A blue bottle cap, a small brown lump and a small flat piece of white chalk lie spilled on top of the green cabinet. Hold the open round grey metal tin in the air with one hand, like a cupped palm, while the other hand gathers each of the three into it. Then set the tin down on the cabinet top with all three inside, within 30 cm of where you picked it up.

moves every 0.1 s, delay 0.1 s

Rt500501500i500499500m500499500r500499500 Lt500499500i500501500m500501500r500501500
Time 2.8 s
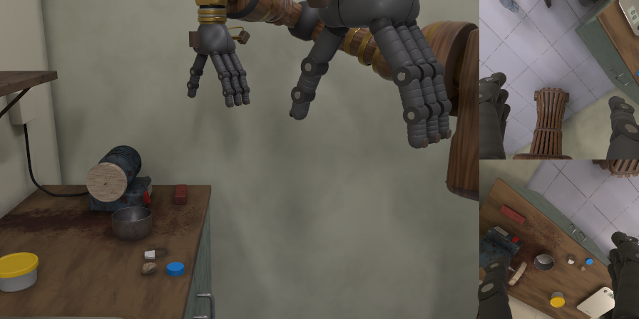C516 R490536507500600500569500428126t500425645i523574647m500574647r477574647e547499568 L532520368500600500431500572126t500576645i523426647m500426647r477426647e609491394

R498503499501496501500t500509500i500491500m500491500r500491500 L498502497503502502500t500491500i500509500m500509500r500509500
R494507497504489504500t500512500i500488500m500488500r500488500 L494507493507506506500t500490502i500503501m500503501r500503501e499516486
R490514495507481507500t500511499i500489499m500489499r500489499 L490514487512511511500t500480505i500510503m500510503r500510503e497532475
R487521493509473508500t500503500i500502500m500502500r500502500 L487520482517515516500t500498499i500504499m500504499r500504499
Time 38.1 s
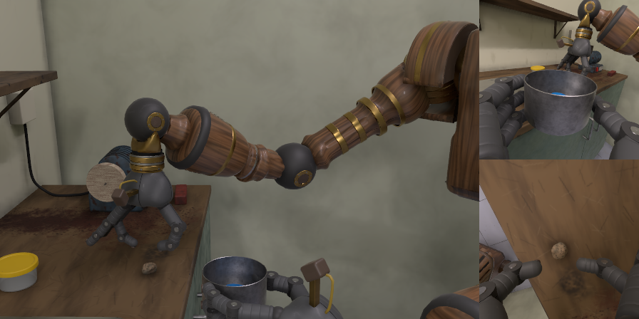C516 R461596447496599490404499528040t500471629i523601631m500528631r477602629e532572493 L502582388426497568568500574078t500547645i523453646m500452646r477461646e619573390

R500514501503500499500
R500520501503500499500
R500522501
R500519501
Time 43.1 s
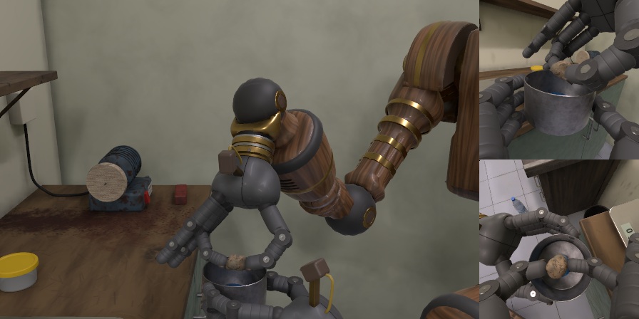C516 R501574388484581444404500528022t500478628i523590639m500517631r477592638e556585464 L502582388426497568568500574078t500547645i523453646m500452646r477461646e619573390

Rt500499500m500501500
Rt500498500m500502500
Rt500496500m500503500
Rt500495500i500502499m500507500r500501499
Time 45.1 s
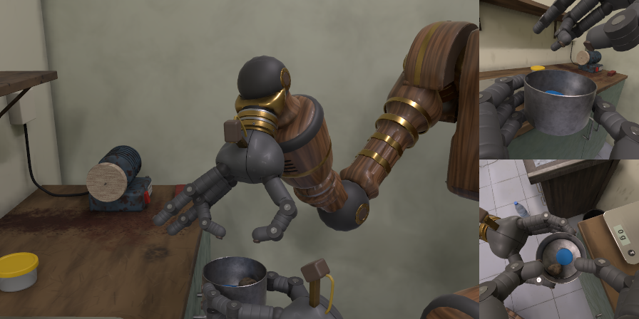C516 R502564393482578440404500528035t500473629i523602629m500525631r477601631e552584467 L502582388426497568568500574078t500547645i523453646m500452646r477461646e619573390

R503498508
R501499503
hold
hold
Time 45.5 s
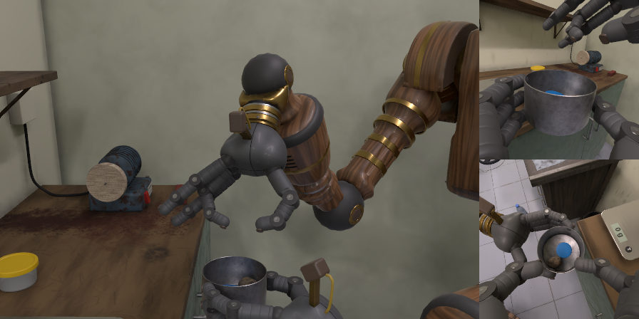C516 R503563395482577438404500528035t500473629i523602629m500525631r477601631e551585470 L502582388426497568568500574078t500547645i523453646m500452646r477461646e619573390

R500499500
hold
hold
R500499500
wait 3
Rt500498503i500499501m500502502r500501499
Rt500489510i500492506m500512510r500494504
Rt500472517i500482513m500530516r500486510
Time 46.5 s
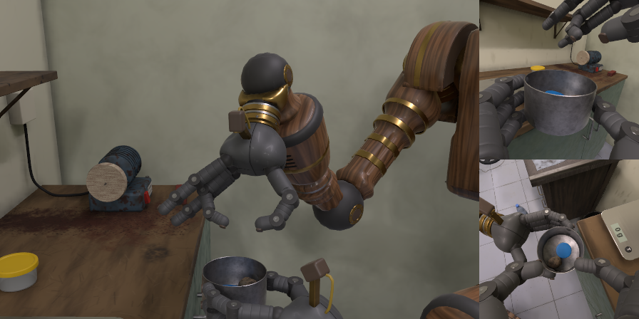C516 R503563395482577438404500528038t500471630i523602630m500527632r477600631e551585470 L502582388426497568568500574078t500547645i523453646m500452646r477461646e619573390

Rt500460514i500476515m500536513r500479513
Rt500464507i500479512m500530506r500485508
Rt500476499i500487506r500494502
Rm500510499r500501499
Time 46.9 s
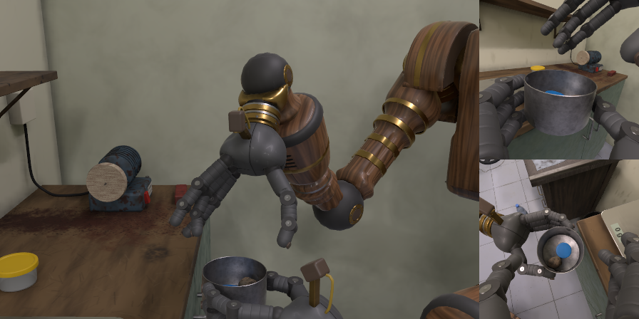C516 R503563395482577438404500528118t500431647i523578645m500567648r477575648e551585470 L502582388426497568568500574078t500547645i523453646m500452646r477461646e619573390

Rm500506499
Rr500504497
R500501500t500508500i500492500m500492500r500493498
R500504498t500512500i500488500m500488500r500489498
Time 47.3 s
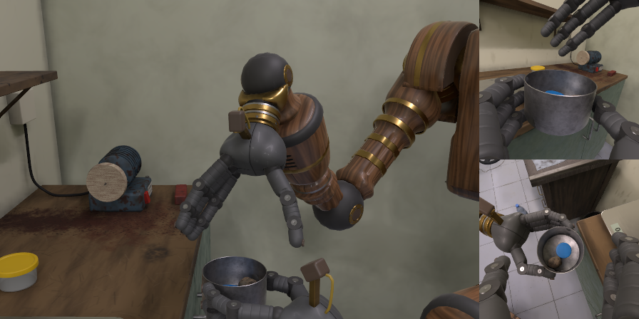C516 R503563395482577438404500528126t500425645i523573647m500574647r477573649e551585470 L502582388426497568568500574078t500547645i523453646m500452646r477461646e619573390

R499506497t500512500i500489500m500490499
R499506497t500509499i500496499m500492499r500495497
R499506497i500496500m500496500r500499499
R500506497t500499500i500496500m500497500r500497500
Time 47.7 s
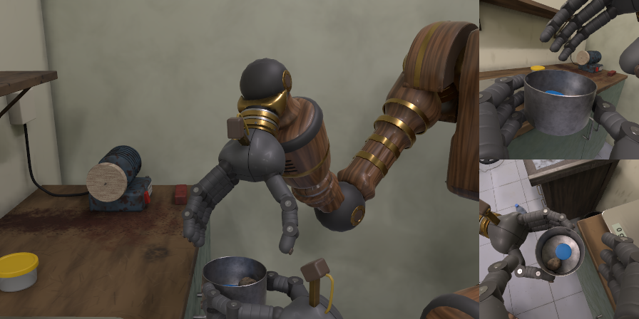C516 R502566394482577439404500528103t500439645i523561647m500559647r477560647e553586470 L502582387426497568568500574078t500547645i523453646m500452646r477461646e619573390

R500505497t500499500i500497500
R499505497i500500499m500499500r500501500
R499507497t500508501i500496500m500495500r500496500
R499509497t500503500i500499500m500499500r500499500
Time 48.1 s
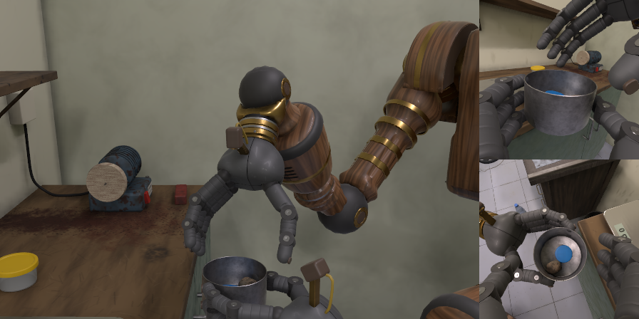C516 R502569393482577438404500528102t500439645i523558646m500558647r477559647e554587469 L502582388426497568568500574078t500547645i523453646m500452646r477461646e619573390

R499511497t500508501i500496501m500496501r500497501
R499513496t500499499i500501500m500502500r500500499
R499514496r500500499
R499514496
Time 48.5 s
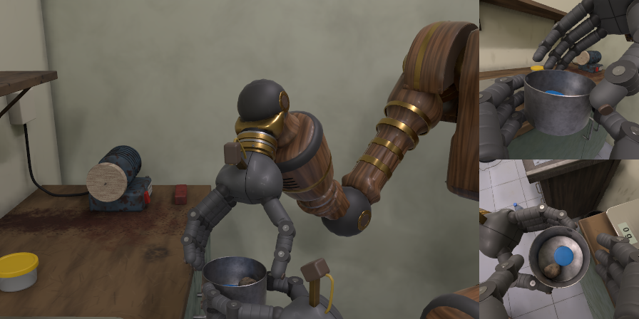C516 R501574391482577439404500528095t500443645i523556647m500555647r477556647e556589470 L502582388426497568568500574078t500547645i523453646m500452646r477461646e619573390

R500511497r500501500
Rt500499500
hold
Rt500503500i500497500m500497500r500496500
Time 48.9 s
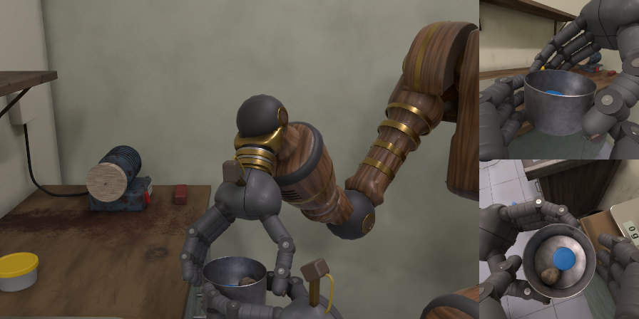C516 R501578390482577438404500528099t500441645i523557646m500557647r477558646e557590470 L502582388426497568568500574078t500547645i523453646m500452646r477461646e619573390

Rt500509501i500496501r500495501
Rt500503500i500497500r500497500
Rt500510501i500494501m500495501r500495501
Rt500499500i500500499m500499500r500500499
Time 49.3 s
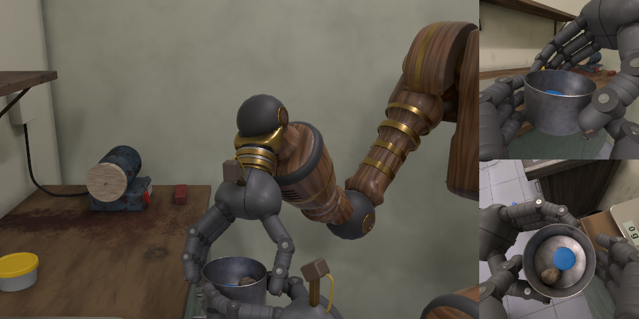C516 R501578390482577438404500528089t500447645i523553647m500554647r477553647e557590470 L502582388426497568568500574078t500547645i523453646m500452646r477461646e619573390

Rt500506500i500496500m500496500r500496500
R500500500t500498500i500500499m500499500r500499500
Rt500503500i500497500m500498500r500497500
Rt500498500i500501500m500500499r500501500
Rt500501499i500498500m500498499r500498499
Rt500505500i500496500m500498500r500497500
Rt500502499i500497500m500496500
Rt500506500i500496500m500495500r500496500
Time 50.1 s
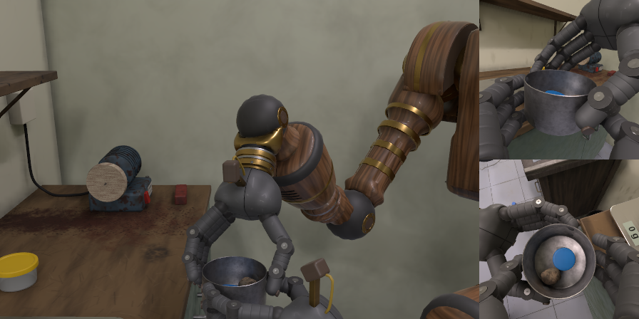C516 R501578390482577438404500528081t500450645i523548646m500549646r477548646e557590470 L502582388426497568568500574078t500547645i523453646m500452646r477461646e619573390

Rt500517499i500492500m500490500r500491500
Rt500527497i500487500m500485500r500486500
Rt500529495i500487499m500483499r500486499
Rm500483499
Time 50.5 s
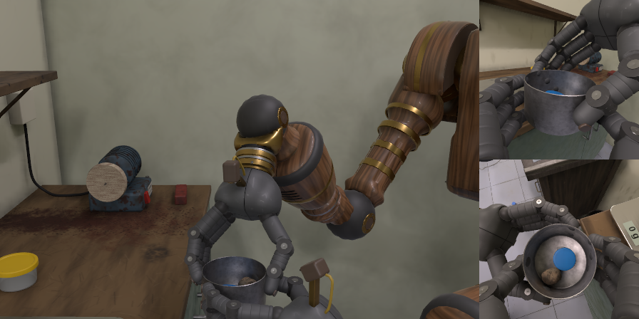C516 R501578390482577438404500528077t500453645i523544647m500547646r477544647e557590470 L502582388426497568568500574078t500547645i523453646m500452646r477461646e619573390

Rt500525496i500490499m500485499r500489499
Rt500520498i500493500m500488500r500491500
Rt500515499i500495500m500490500r500494500
Rt500512499i500496500m500491500r500495500
Rt500511500i500497500r500495500
Rm500491500r500496500 Lt500492500i500506500m500507500
Lt500497500i500502500m500502500
Rt500515499i500496500m500490500r500494500 Lt500501500i500499500m500499500r500499500
Rt500516499i500495500 Lt500502500i500498500m500498500r500498500
Rt500520497i500491499m500486499r500490499 Lt500503500i500497500m500497500r500496500
Rt500520498 Lt500504500i500496500m500496500r500495500
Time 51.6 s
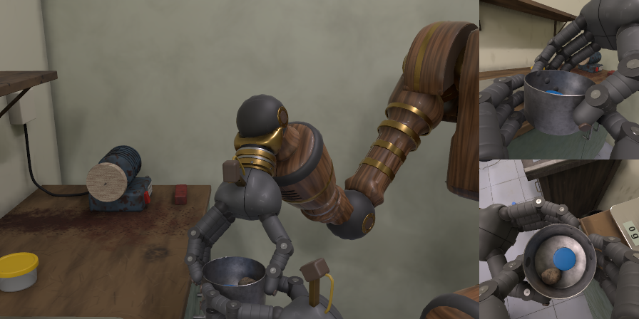C516 R501578390482577439404500528077t500453645i523544647m500548647r477545647e557590470 L502582388426497568568500574082t500549645i523451646m500450646r477460646e619573390

Rt500519498 Lt500510500i500491500m500490500r500484500
Rt500517499i500493500m500487500r500491500 Lt500508500i500494500m500494500r500485500
Rt500515499i500494500m500488500r500492500 Lm500498500
Rt500514499m500489500r500493500
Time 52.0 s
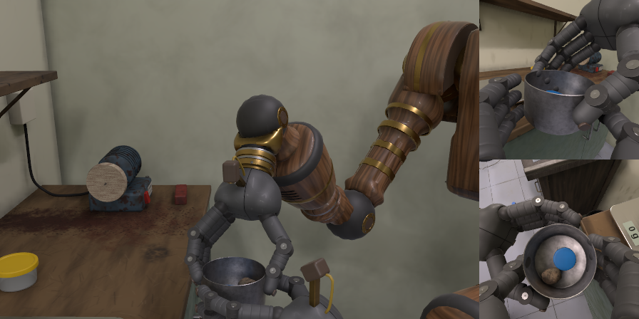C516 R501578390482577439404500528077t500453645i523544647m500547646r477544647e557590470 L502582387426497568568500574097t500557645i523443647m500442647r477445647e619573390

hold
hold
R499499502 Lt500504500i500497500m500497500r500497500
R492499508 Lt500506500i500495500m500495500r500495500
R482499517
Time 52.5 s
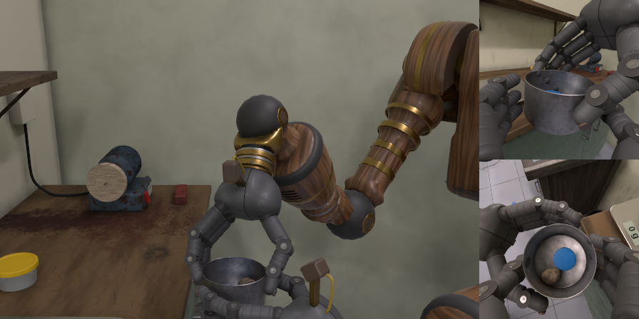C516 R500578390482577438404500528077t500453645i523544647m500548647r477544647e556590472 L502582387426497568568500574101t500559645i523442647m500442647r477442647e619573390

R472500527
R466501534
R467503538
R470504540
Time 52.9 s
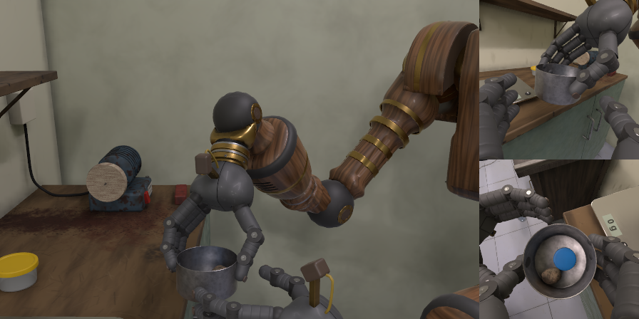C516 R488579403482577439404500528077t500453645i523544647m500548647r477544647e545587488 L502582388426497568568500574108t500563645i523439647m500438647r477439647e619573390

R472506542
R474508544
R475509545
R475509544
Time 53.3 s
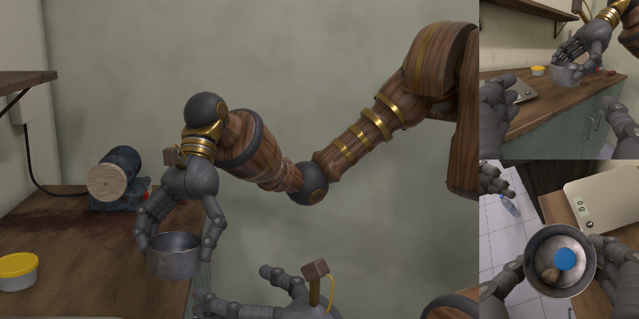C516 R476582422482577438404500528077t500453645i523544647m500548647r477544647e539583510 L502582388426497568568500574108t500564645i523439647m500438647r477439647e619573390

R475509542
R477512540
R481517533
R485521524
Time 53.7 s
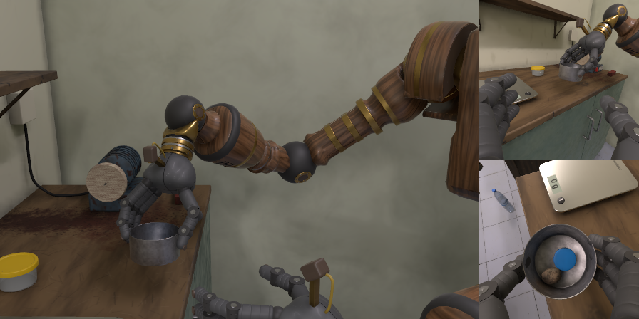C516 R465587440482577438404500528077t500453645i523544647m500548647r477544647e537577526 L502582388426497568568500574108t500564645i523439647m500438647r477439647e619573390

R489524517
R492524513
R495517508
R498511503
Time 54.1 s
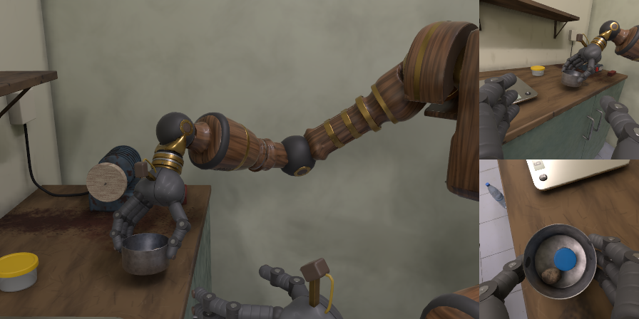C516 R461597447482577438404500528077t500453645i523544647m500548647r477544647e538577530 L502582387426497568568500574108t500564645i523439647m500438647r477439647e619573390

R500508500
R501506500
R500503500
hold
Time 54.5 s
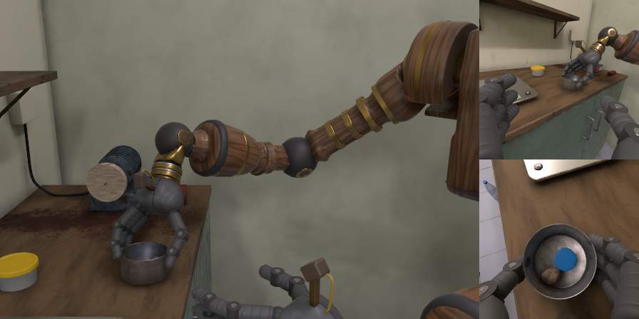C516 R460600447482577438404500528077t500453645i523544647m500548647r477544647e539578530 L502582387426497568568500574108t500564645i523439647m500438647r477439647e619573390

hold
Rt500512500i500495500m500491500r500494500
Rt500504500i500498500m500497500r500498500
Rt500499500i500501500m500501500r500501500
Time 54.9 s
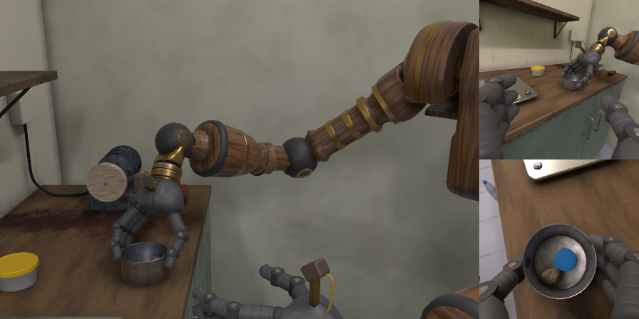C516 R460600447482577439404500528078t500452645i523544647m500548647r477544647e539578530 L502582388426497568568500574108t500564645i523439647m500438647r477439647e619573390

Rt500498500i500502500m500502500r500502500
Rt500497500i500504500m500503500r500504500
Rt500496500i500505500m500504500r500504500
Rt500491500i500511500m500509500r500510500
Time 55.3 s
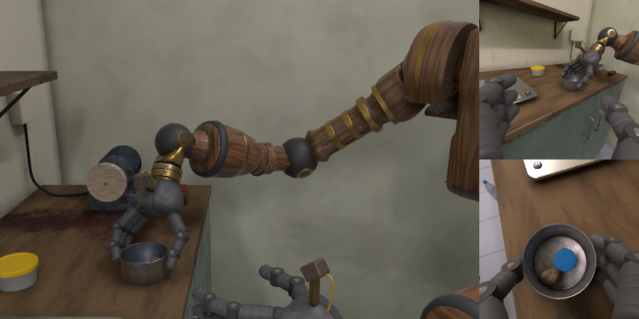C516 R460601447482577439404500528083t500450645i523547647m500550647r477547647e539578530 L502582388426497568568500574108t500564645i523439647m500438647r477439647e619573390

Rm500506500
hold
hold
hold
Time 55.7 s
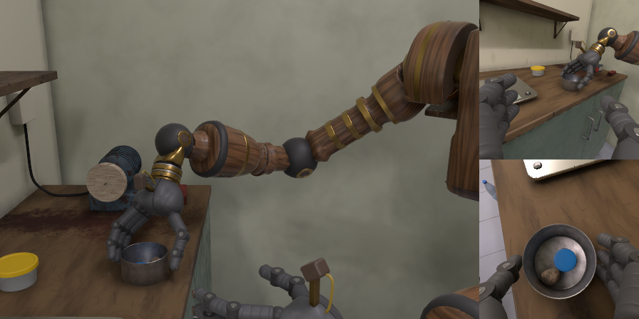C516 R460601447482577439404500528097t500442645i523556647m500556647r477556647e539578530 L502582388426497568568500574108t500564645i523439647m500438647r477439647e619573390

hold
R501498501t500497500i500502500m500503500r500503500
R501489502
R502478504t500497500i500503500m500503500r500504500
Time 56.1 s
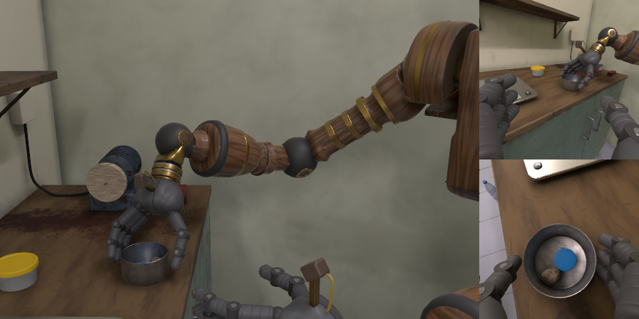C516 R460599448482577439404500528101t500440645i523558647m500558647r477558647e539577531 L502582388426497568568500574108t500564645i523439647m500438647r477439647e619573390

R503466508t500493500i500508500m500507500r500507500
R503458513
R504455515
R505458515
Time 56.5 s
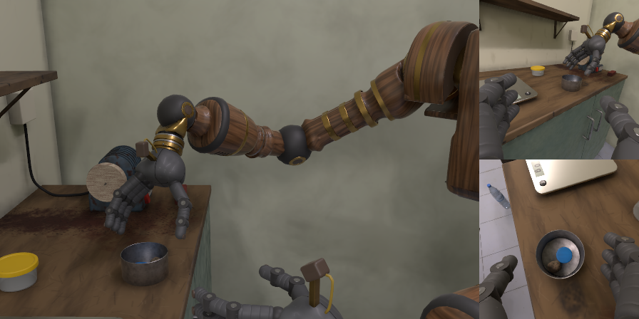C516 R462582453482577439404500528114t500434645i523565647m500565647r477565647e535569537 L502582388426497568568500574108t500564645i523439647m500438647r477439647e619573390

R504467512
R503478509
R501488505
hold
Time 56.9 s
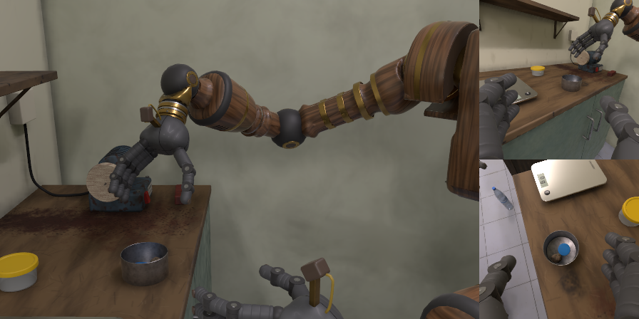C516 R463572457482577439404500528115t500433645i523566647m500565647r477565647e534562542 L502582388426497568568500574108t500564645i523439647m500438647r477439647e619573390

hold
hold
hold
hold
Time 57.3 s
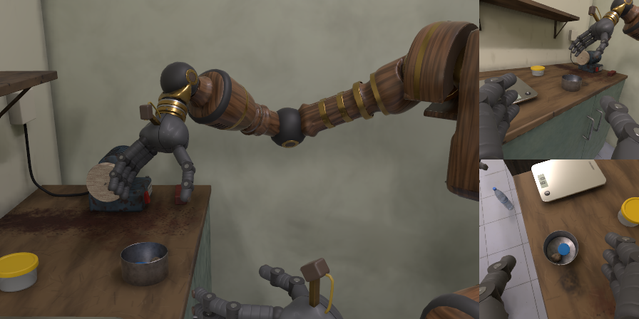C516 R463572457482577439404500528115t500433645i523566647m500565647r477565647e534562542 L502582388426497568568500574108t500564645i523439647m500438647r477439647e619573390

R501500500
hold
hold
R500500500
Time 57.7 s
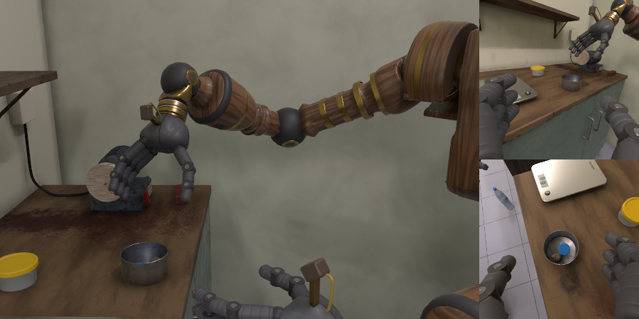C516 R463572457482577438404500528115t500433645i523566647m500565647r477565647e534562542 L502582388426497568568500574108t500564645i523439647m500438647r477439647e619573390

hold
hold
hold
hold
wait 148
done
